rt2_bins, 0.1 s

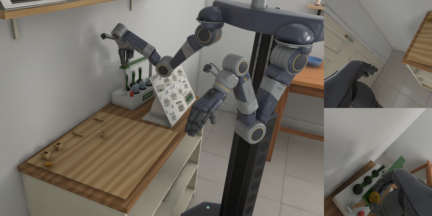R 257 -694 277, 0 0 -100, -74 -67 0, 22, tips 14 28 125, 24 65 126, 6 64 125, -10 42 57, -22 42 52. L 429 146 324, 0 0 -100, -100 0 0, 96, tips 15 12 123, 21 -106 124, 4 -106 125, -13 -107 122, -28 -104 102. Base. Camera 1089 778 835, -54 -71 -45, -81 59 5

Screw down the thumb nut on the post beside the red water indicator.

0 128 128 128 128 128 162 186 128 127 128 128 129 128 128 129 128 128 128 128 128 128 128 128 128 128 128 128 128 0 128 128 128 128 128 128 128 128 128 128 128 128 128 128 128 128 128 128
